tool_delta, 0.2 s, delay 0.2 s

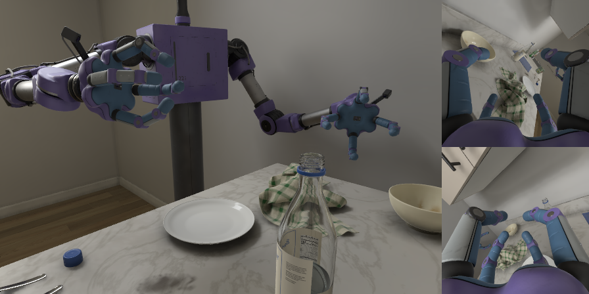R -101 22 529, 92 -5 -38, -4 97 -23, 53, tips 0 -37 179, 36 0 179, 0 36 179, -36 0 179. L 382 167 787, -34 9 -94, 2 -99 -11, 144, tips 0 82 179, 82 0 179, 0 -82 179, -82 0 179. Camera 1247, 0 26 96, 100 2 0

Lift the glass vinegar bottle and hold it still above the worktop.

R510517507502530521501t500500500i501500500m500501500r499500500 L497504503498500498500t500500500i500500500m500500500r500500500
